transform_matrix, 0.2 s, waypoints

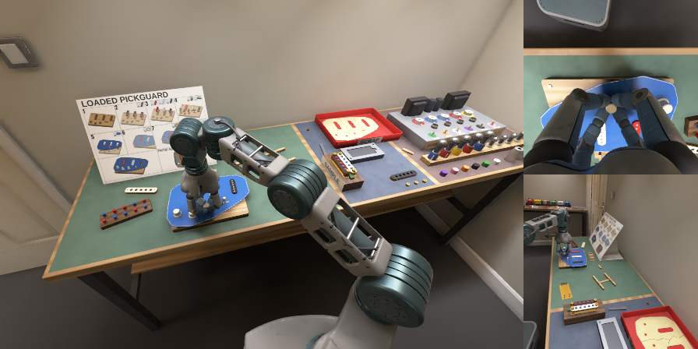R 475 311 47, 0 0 -100, 54 84 1, 11, tips 0 -13 156, 15 0 156, 0 16 156, -15 0 157. Base. Head -3 44. Camera 21 158 614, 72 -3 -69, -5 -100 0
matrix: -0.839 0.544 0.004 0.475 0.544 0.839 0.005 0.311 -0.001 0.006 -1.000 0.047; gripper: 0.011; thumb: 0.000 -0.013 0.156; index: 0.015 0.000 0.156; middle: 0.000 0.016 0.156; ring: -0.015 0.000 0.157
base: 0.000 0.000 0.000
head: -0.046 0.767

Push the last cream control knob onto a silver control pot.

matrix: -0.838 0.545 0.000 0.474 0.545 0.838 -0.001 0.311 0.000 -0.001 -1.000 0.048; gripper: 0.012; thumb: 0.000 -0.015 0.156; index: 0.017 0.000 0.156; middle: 0.000 0.018 0.156; ring: -0.017 0.000 0.157
head: -0.045 0.768
